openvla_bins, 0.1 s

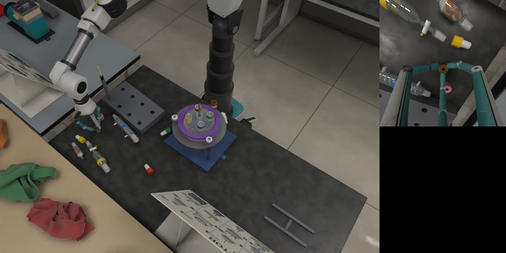R -421 8 1356, 2 57 82, -68 -60 43, 22, tips 0 -16 199, 16 10 199, -15 9 199. Base. Camera 1130, -2 -57 -82

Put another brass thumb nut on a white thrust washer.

128 126 125 128 128 128 10 128 128 128 128 128 128 128 128 128 128 128 128
